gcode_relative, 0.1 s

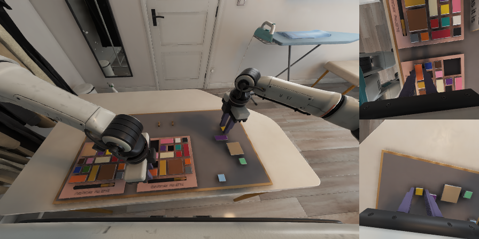R 493 -217 833, 0 0 -100, -99 -15 0, 35. L 283 113 841, 0 0 -100, 100 9 0, 24. Base. Head 0 50. Camera 147 0 1304, 64 0 -77, 0 -100 0

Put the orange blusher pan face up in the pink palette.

T1 G91 G1 X0.0 Y0.0 Z0.0 A0.0 B0.0 C0.0 S22.3
T2 G91 G1 X0.0 Y0.0 Z0.0 A0.0 B0.0 C0.0 S39.2
